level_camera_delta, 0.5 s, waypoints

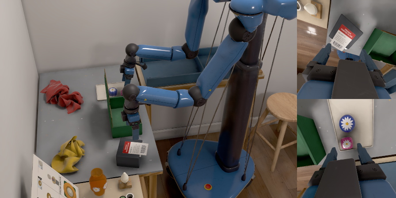R -136 1364 1778, -20 98 -4, -18 0 98, 66. L -78 1266 1293, 0 100 0, -32 0 95, 94. Base. Camera 1446, 0 64 77, 100 0 0

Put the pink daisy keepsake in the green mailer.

R497556504500498501492 L500500500 B500500500
